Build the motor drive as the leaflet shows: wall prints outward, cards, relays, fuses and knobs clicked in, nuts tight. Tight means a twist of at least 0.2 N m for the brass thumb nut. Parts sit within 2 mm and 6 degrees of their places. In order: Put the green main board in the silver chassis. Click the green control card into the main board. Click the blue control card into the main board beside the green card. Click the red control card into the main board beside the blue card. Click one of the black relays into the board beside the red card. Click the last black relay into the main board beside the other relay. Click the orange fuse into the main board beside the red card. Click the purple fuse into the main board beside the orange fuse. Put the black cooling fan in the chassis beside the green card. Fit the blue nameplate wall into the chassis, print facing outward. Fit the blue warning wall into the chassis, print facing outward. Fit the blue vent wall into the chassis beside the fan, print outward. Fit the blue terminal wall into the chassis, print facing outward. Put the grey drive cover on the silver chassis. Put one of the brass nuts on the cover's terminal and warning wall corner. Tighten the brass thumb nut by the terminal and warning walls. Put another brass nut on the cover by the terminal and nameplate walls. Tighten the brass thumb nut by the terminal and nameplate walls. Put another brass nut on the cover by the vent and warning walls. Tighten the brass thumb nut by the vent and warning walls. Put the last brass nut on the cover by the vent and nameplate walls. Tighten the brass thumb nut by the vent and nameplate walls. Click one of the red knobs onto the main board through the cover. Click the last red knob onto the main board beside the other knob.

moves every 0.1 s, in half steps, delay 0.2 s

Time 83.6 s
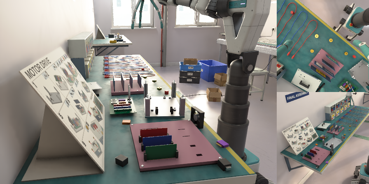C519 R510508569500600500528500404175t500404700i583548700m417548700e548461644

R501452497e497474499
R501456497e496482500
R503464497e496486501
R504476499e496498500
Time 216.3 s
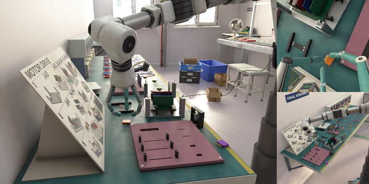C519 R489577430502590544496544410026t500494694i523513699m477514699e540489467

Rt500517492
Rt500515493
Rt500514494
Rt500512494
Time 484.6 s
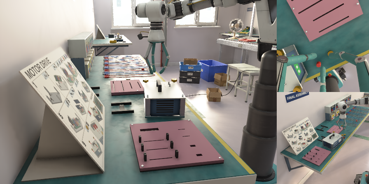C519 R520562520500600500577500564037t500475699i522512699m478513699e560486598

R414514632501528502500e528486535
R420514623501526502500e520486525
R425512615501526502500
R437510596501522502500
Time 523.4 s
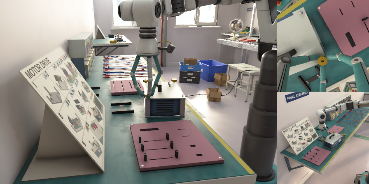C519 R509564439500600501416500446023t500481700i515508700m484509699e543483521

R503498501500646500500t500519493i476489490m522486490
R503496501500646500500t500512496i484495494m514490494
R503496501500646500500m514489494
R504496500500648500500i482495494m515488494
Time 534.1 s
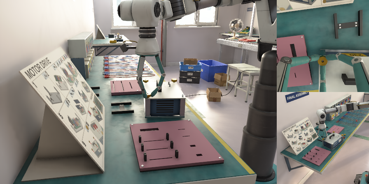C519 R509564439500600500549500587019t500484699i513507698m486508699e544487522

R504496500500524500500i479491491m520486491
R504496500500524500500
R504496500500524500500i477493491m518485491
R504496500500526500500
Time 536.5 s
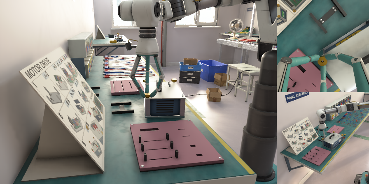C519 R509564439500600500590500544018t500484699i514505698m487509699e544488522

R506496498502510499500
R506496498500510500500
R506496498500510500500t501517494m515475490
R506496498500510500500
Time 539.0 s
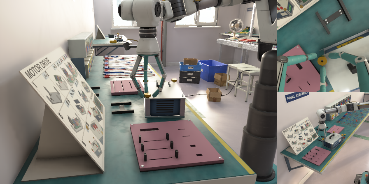C519 R509564439500600500581500559037t500475699i521512699m479512699e544488521

R510436526500492500500
R514446548500488500500
R518460566500484500500
R520478578500482500500
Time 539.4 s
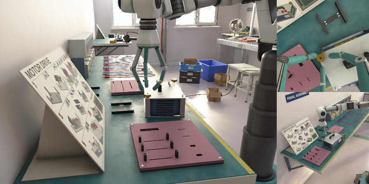C519 R509556441500600500580500560037t500475700i521512699m478513699e543485524

R522490583500480500500i501501501
R522500583499480498500
R523506585501480497500
R524510589502478499500
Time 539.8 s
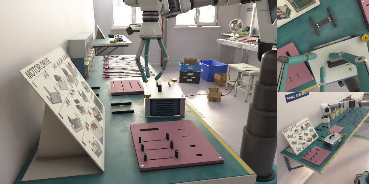C519 R512551454499600500573501568037t500475700i521512699m478513699e541483538

R525514597502476499500
R529518613500472500500
R532520627500470500500
R532520629502468499500
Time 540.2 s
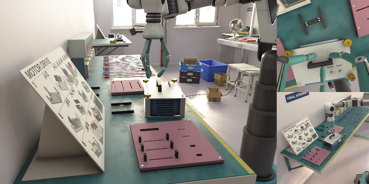C519 R516553469499600500564501577038t500475700i522513700m478513699e542485555

R532520622502470499500
R527520609501472497500
R527520601501474497500
R524524595502476499500
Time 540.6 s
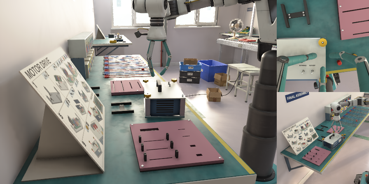C519 R520557492499600500549501587038t500475700i522513700m478513699e548486576

R523528592500478500500
R524536589500478500500
R523544585500480500500
R520556572502482499500
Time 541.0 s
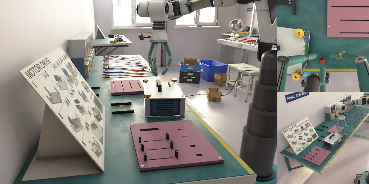C519 R524561509499600500535500594038t500475700i522513700m478513699e556486592

R514566555502486499500
R510562533
R506550515
R503530503
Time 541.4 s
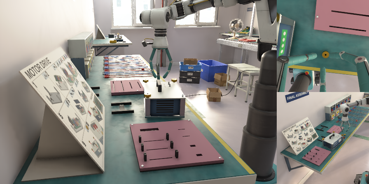C519 R528571522500600500524500597038t500475700i522513700m478513699e564486603

R502512499
hold
hold
R503512497
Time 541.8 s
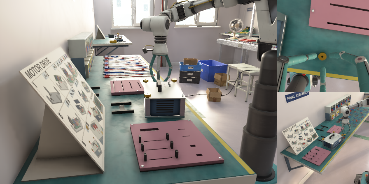C519 R528578524500600500523500597038t500475700i522513700m478513699e565489603

R503528497
R503538497
R503536497
R501524497
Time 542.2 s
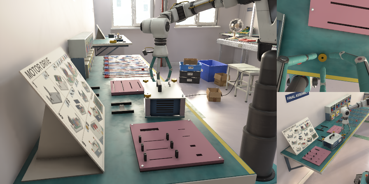C519 R528581524500600500523500597038t500475700i522513700m478513699e565489603

hold
R502500499
hold
hold
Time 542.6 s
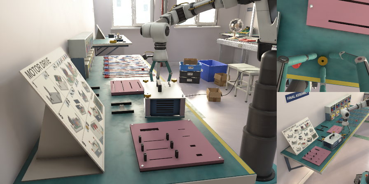C519 R528585524500600500523500597038t500475700i522513700m478513699e565492602

hold
Rt500504500i497498500m502499501
Rt500506500i495497500m504498501
Rt500506499m504498500
Rt500506500i495497500m505497500
Rt500502499i497499499m503498499
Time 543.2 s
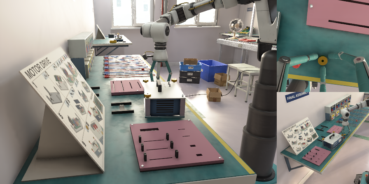C519 R528585524500600500523500597030t500479700i519511700m481511700e565491602

Rt500507498i491495497m510494497
Rt500513495i484491493m516490493
Rt500517494i479488491m521488491
hold
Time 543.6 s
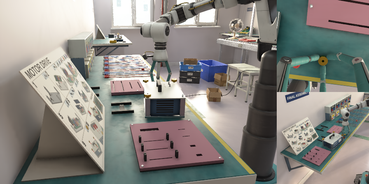C519 R528585524500600500523500597021t500483699i515509699m485509699e565491602

Ri480488492
hold
hold
R504480499
R503460497500498500500
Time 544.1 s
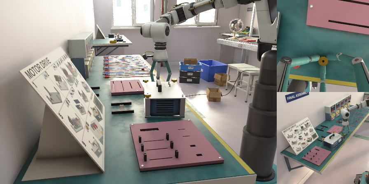C519 R528585524500600500523500597019t500485698i514509699m486508698e565491602

R503434486500486500500
R506418470500472500500
R509412443500446500500
R510418424500426500500
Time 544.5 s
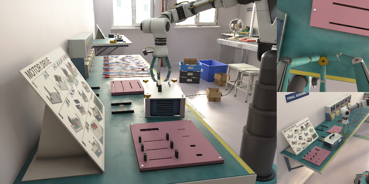C519 R528578523500600500519500598019t500485698i514509699m486508698e565490603

R510430407500410500500e453484441
R512444400500402500500e448484429
R513456397500398500500
R515464396500396500500
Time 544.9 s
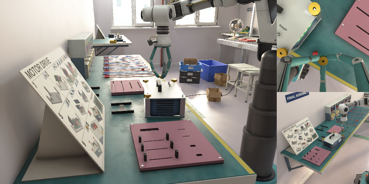C519 R529565510500600500475500597019t500485698i514509699m486508698e558487596

R513470395500396500500i480487491m520489492
R513474395500396500500
R514478388500388500500
R516478381498380501500
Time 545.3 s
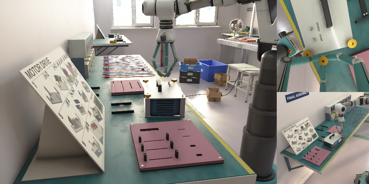C519 R531559492500600500423500564019t500485698i514509699m486508698e549485581

R515476373499374503500
R517476372499372503500
R515478379501380502500
R514480393500392500500
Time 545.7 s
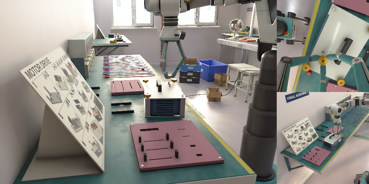C519 R533555472500600500400500498019t500485698i514508698m486509698e543483562

R512484410498410501500
R511486426498424501500
R510492435498432501500
R509498437500436500500
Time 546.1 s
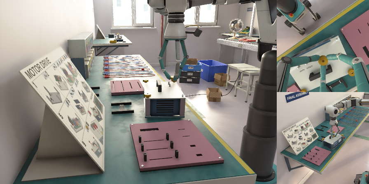C519 R535553453500600500421500439019t500485698i514508698m486509698e540480543

R508510440500438500500
R509520443499444503500
R506530459499460503500
R504534477498478501500
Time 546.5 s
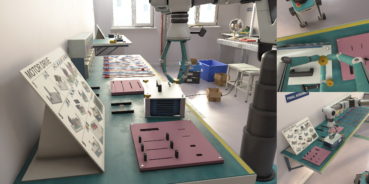C519 R536553443501600500449501414019t500485698i514508698m486509698e540480533

R503526490500490500500
hold
hold
hold
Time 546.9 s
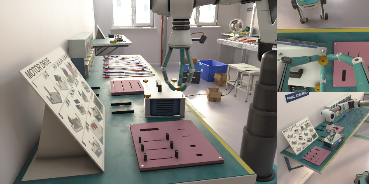C519 R537559439501600500462500407019t500485698i514508698m486509698e541482528

hold
R515498501
R526498501
R530500502
R526502501
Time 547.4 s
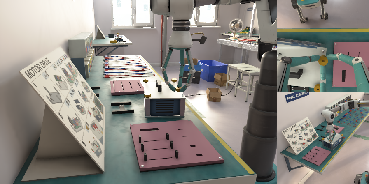C519 R537559439500600500462500407019t500485698i514508698m486509698e541482528

R517506500m519487492
R511510500
R506510500
R504510499
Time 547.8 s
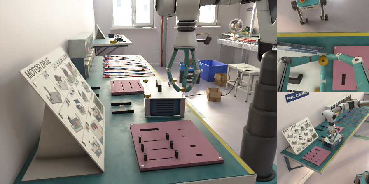C519 R541559439500600500462500407019t500485698i514508698m486509698e541483528

R502510499m520490492
R502510499
hold
hold
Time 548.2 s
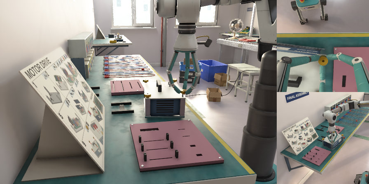C519 R542562439500600500462500407019t500485698i514508698m486507698e542484528

R502494499
R502484499
R497478497
R490478497
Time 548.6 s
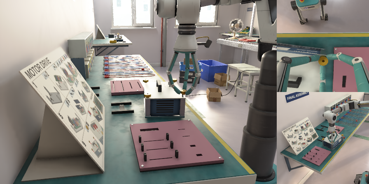C519 R542562439500600500462500407019t500485698i515508698m486508698e542484528

R482486496
R475492496
R482496496
R490498497
